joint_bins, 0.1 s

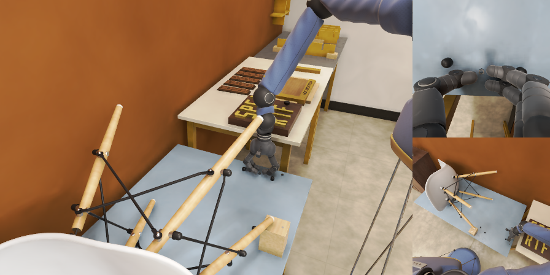R joints 71 84 -125 109 -38 -17 138, 375 -624 4, 0 1 -100, 86 -51 0, 15, tips 0 -19 158, 15 18 160, -15 18 161. Torso joints 755. Base. Camera 686 528 889, -5 -86 -51, -100 6 0

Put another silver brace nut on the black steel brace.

128 127 128 128 128 128 128 25 128 128 128 128 128 128 128 128 128 128 128 128 128
